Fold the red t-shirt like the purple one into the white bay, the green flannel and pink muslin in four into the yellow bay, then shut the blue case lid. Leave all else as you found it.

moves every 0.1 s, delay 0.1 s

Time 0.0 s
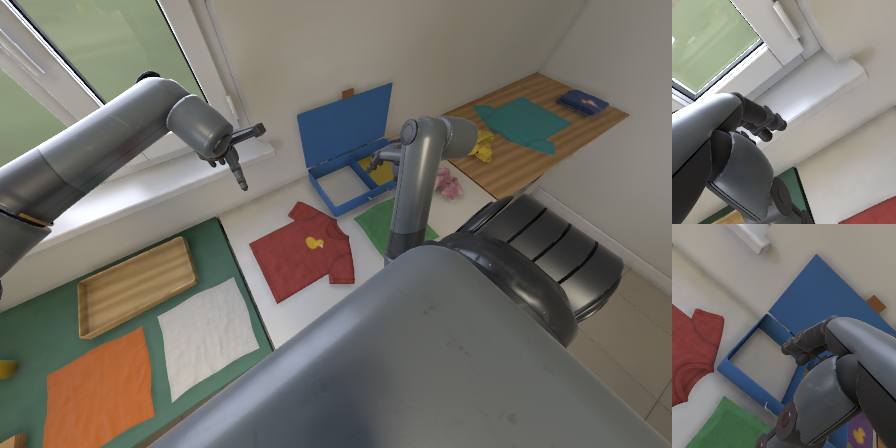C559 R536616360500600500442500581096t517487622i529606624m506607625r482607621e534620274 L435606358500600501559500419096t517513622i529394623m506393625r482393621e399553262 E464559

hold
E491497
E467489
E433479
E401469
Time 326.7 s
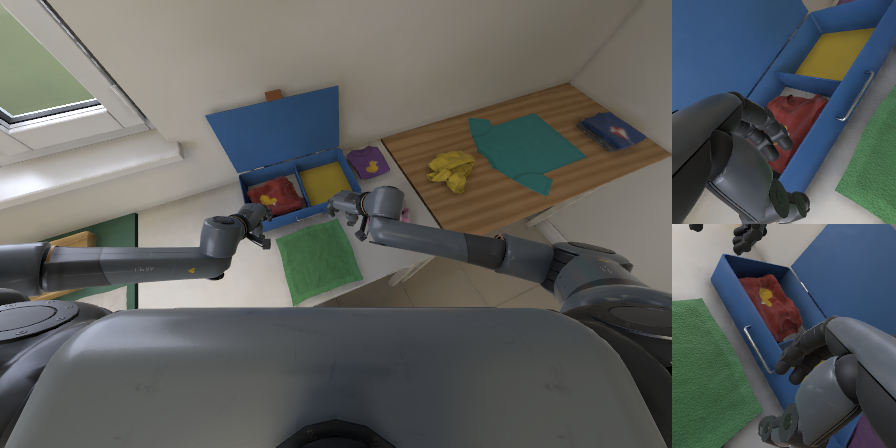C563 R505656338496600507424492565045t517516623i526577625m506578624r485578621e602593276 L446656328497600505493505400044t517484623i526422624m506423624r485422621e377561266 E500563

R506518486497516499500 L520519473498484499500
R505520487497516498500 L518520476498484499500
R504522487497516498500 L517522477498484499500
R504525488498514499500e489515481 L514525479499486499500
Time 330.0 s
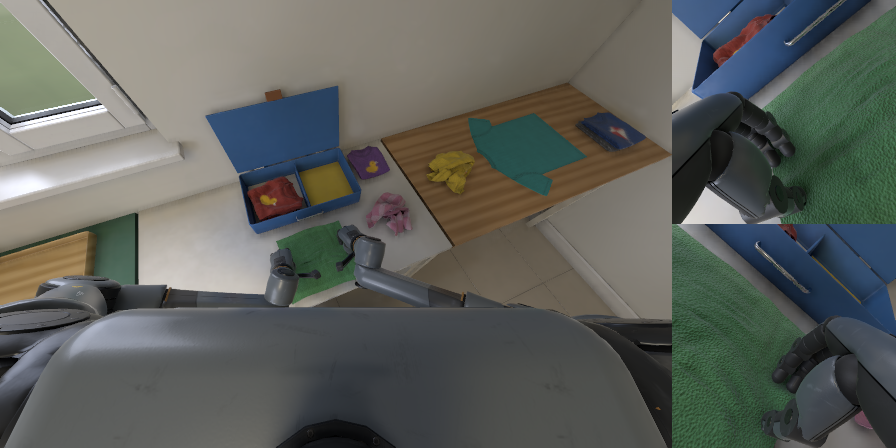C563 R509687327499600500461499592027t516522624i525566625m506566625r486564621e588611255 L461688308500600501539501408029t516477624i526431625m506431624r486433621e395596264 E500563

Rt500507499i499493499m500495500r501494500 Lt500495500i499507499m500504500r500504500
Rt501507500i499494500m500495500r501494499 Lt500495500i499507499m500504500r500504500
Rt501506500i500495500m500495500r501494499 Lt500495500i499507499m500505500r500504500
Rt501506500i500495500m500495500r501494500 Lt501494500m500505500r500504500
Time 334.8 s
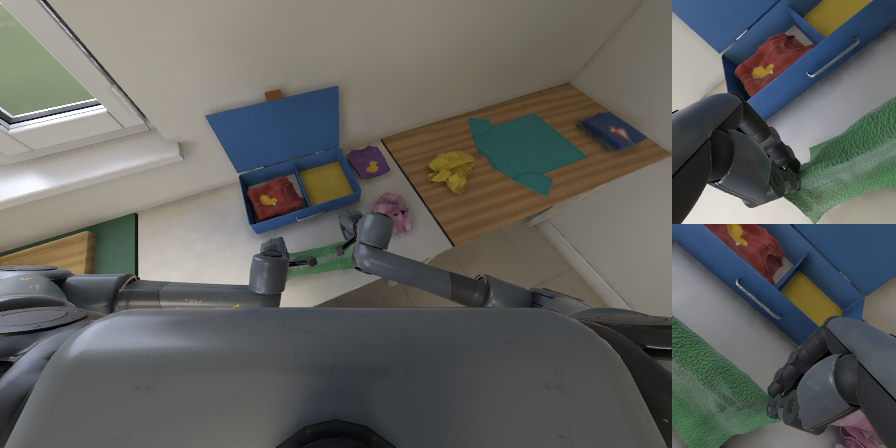C563 R511661324504599490462511592000t516535624i524550624m506552625r487547621e596605261 L462661304504599490539490408000t517464624i524449625m506447625r487452621e386583265 E500563

R503490493489500495500 L504490492489500496500m500511495
R504491491487500494500 L504492491487500495500
R505493489485500494500 L505493489485500494500
R505495487486500494500 L505495487486500494500i498520491
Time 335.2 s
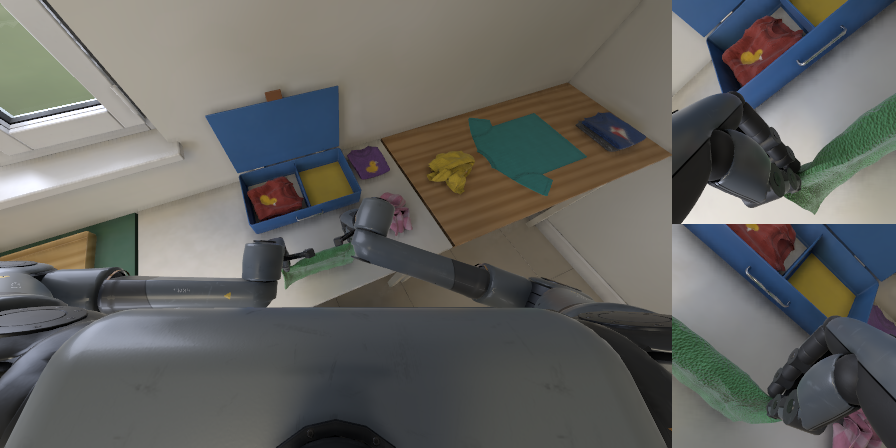C563 R513656320511596474463528589000t516535624i524550624m506551625r487547621e595604265 L465656299511596474537472411000t517464624i524449625m506447625r487452621e384580265 E500563

R505497488489500495500 L505497489489500495500e497492504
R503498491492500497500 L504499491492500497500t505465484
R502499495495500498500 L502499495495500498500
hold
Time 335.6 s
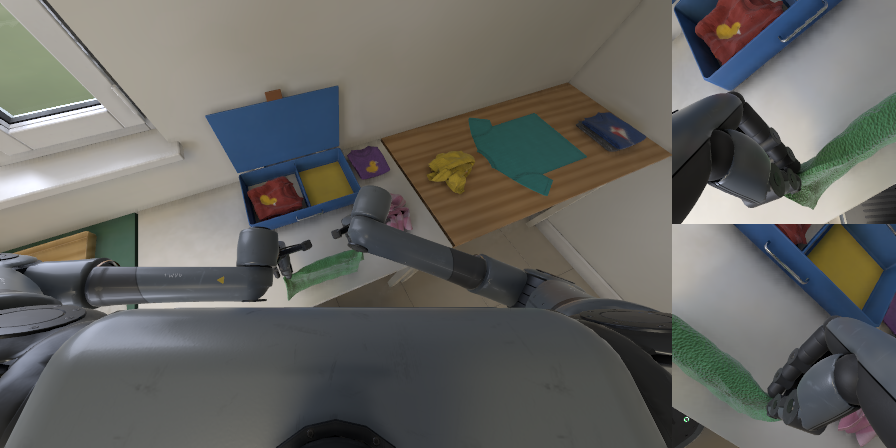C563 R515654314517589458465545582000t516535624i524550624m506551625r487547621e593604269 L467654294517589458535455418000t517464624i524450625m506448625r487452621e383576267 E500563

hold
hold
hold
hold
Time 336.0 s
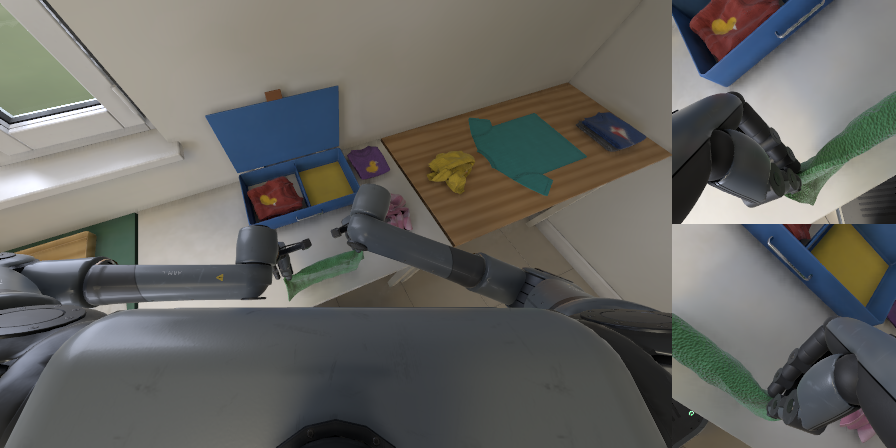C563 R515654314518588457466547581000t516535624i524550624m506551625r487547621e593604269 L467654294518588457534453419000t517464625i524450625m506448625r487452621e383576267 E500563

hold
hold
Lm500511494
hold
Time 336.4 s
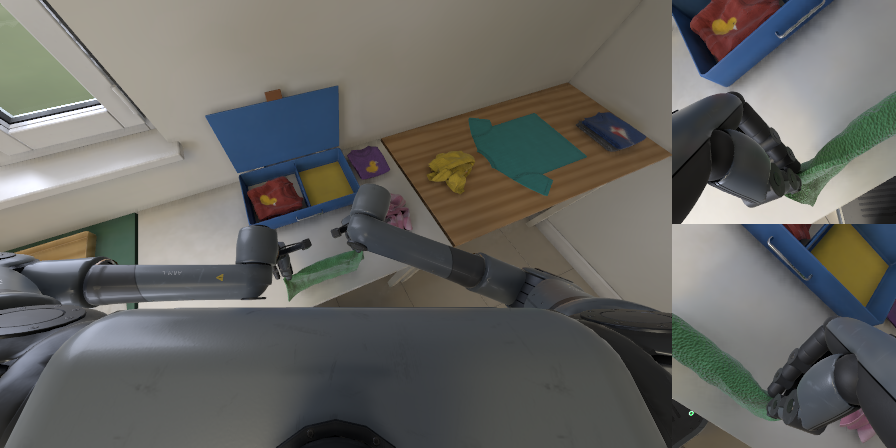C563 R515654314518588457466547581000t516535624i524550624m506551625r487547621e593604269 L467654294518588457534453419000t517464625i524450625m506448625r487452621e382576267 E500563

hold
hold
hold
hold
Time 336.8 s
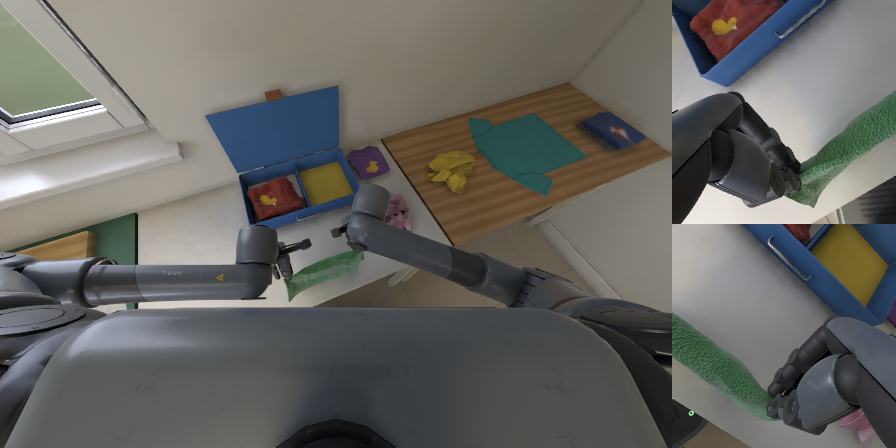C563 R515654314518588457466547581000t516535624i524550624m506551625r487547621e593604269 L467654294518588457534453419000t517464625i524450625m506448625r487452621e382576267 E500563

hold
hold
hold
hold
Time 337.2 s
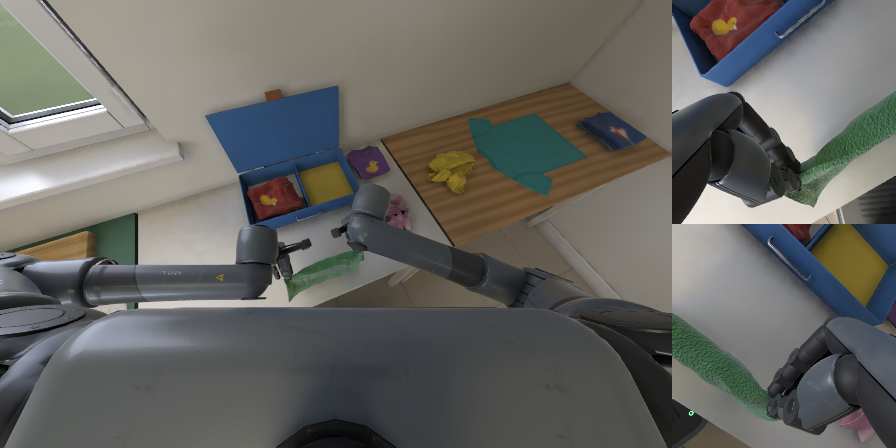C563 R515654314518588457466547581000t516535624i524550624m506551625r487547621e593604269 L467654294518588457534453419000t517464625i524450625m506448625r487452621e382576267 E500563

hold
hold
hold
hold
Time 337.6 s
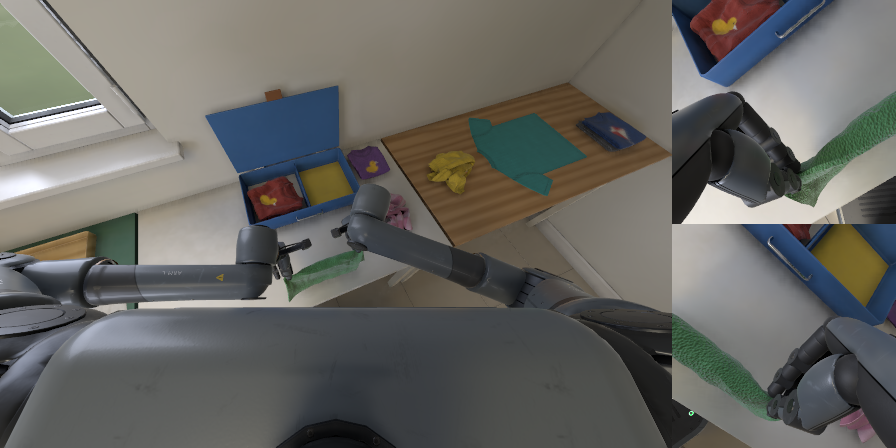C563 R515654314518588457466547581000t516535624i524550624m506551625r487547621e593604269 L467654294518588457534453419000t517464625i524450625m506448625r487452621e382576267 E500563

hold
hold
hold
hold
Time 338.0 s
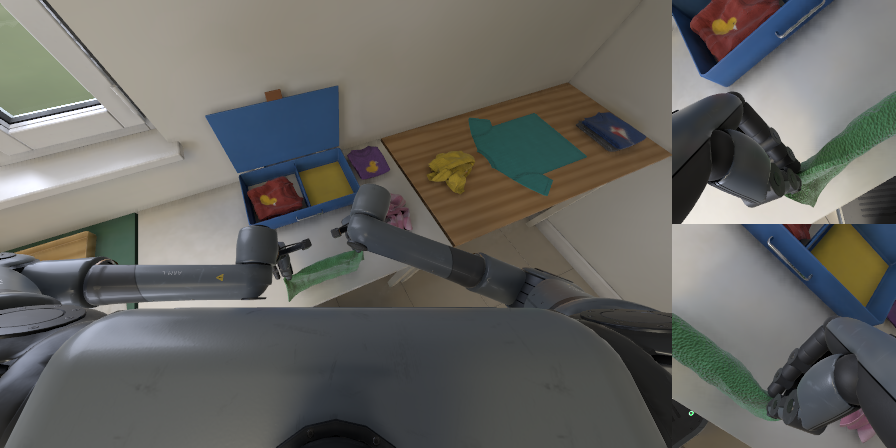C563 R515654314518588457466547581000t516535624i524550624m506551625r487547621e593604269 L467654294518588457534453419000t517464625i524450625m506448625r487452621e382576267 E500563

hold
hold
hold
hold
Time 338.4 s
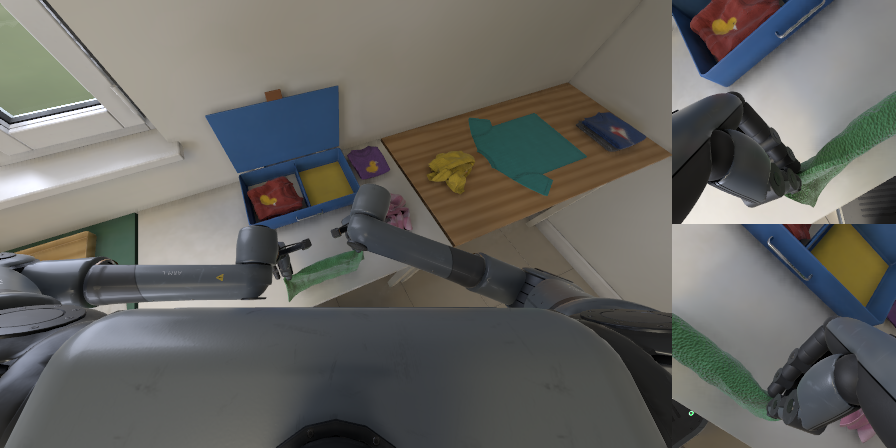C563 R515654314518588457466547581000t516535624i524550624m506551625r487547621e593604269 L467654294518588457534453419000t517464625i524450625m506448625r487452621e382576267 E500563

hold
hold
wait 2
R500504501499500500500 L500504500
R500509501 L500509501499500500500
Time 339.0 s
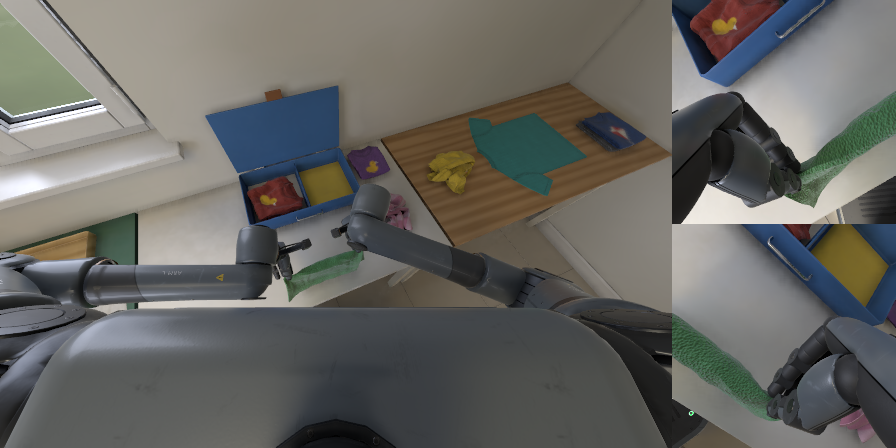C563 R515654314518588457466547581000t516535624i524550624m506551625r487547621e593604269 L467654294518588457534453419000t517464625i524450625m506448625r487452621e382576267 E500563

R499513502498500499500 L499513502498500499500
R498515504 L498515504497500498500
R497515507499500499500 L497515507
R496513509 L496513509
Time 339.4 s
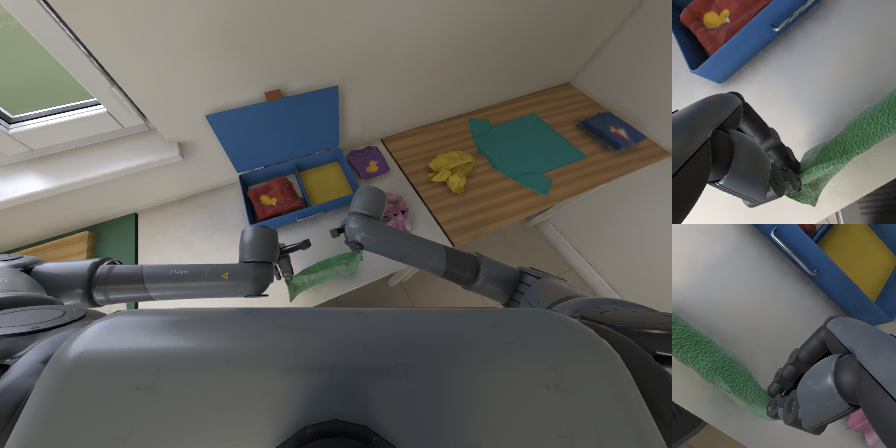C563 R515659315519587454466549580000t516535624i524550624m506551625r487547621e591605270 L466659295519587454534450420000t517464625i524450625m506448625r487452621e383578267 E500563

R495512512 L495512512
R495511514 L495511514
R495511514 L494511514
R494511514 L494511513
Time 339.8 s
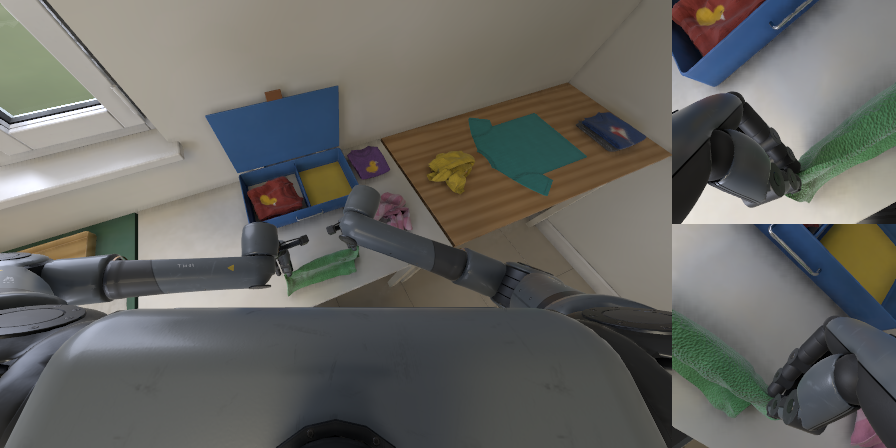C563 R513665320520587454467550580000t516535624i524550624m506551625r487547621e587606273 L465665300519586454533450420000t517464625i524450625m506448625r487452621e384579268 E500563

R495512513501500501500 L494511513502500501500
R495512511502500501500 L494512512
R495511511503500501500 L495512511502500501500
R495511512503500501500 L496511512503500501500
